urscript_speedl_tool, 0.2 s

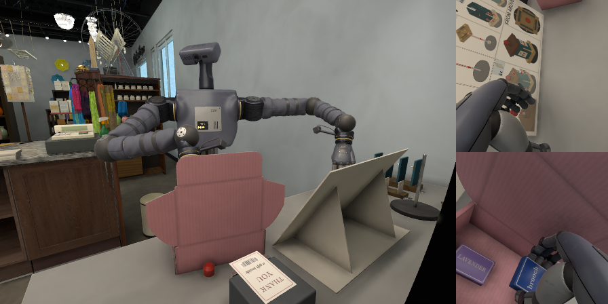R -76 289 554, 0 100 0, 30 0 -95, 47, tips 16 14 125, 21 76 125, 5 76 125, -12 76 121, -27 72 110. L 419 286 813, 6 99 15, 41 -17 90, 65, tips 15 -7 125, 21 -86 125, 4 -87 126, -13 -87 121, -28 -88 110. Base. Camera 1262, 0 21 98, 100 0 0

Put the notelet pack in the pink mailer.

speedl(in_tool([0.000, 0.000, 0.000, 0.00, 0.00, 0.00]), a=5) # right
rq_move(169) # right
set_thumb([0.000, 0.000, 0.000]) # right
set_index([0.000, 0.000, 0.000]) # right
set_middle([0.000, 0.000, 0.000]) # right
set_ring([0.000, 0.000, 0.000]) # right
set_little([0.000, 0.000, 0.000]) # right
speedl(in_tool([-0.132, 0.173, 0.087, 0.32, -0.02, 0.34]), a=5) # left
rq_move(82) # left
set_thumb([0.000, 0.000, 0.000]) # left
set_index([0.000, 0.000, 0.000]) # left
set_middle([0.000, 0.000, 0.000]) # left
set_ring([0.000, 0.000, 0.000]) # left
set_little([0.000, 0.000, 0.000]) # left
set_base([0.000, 0.000, 0.00])
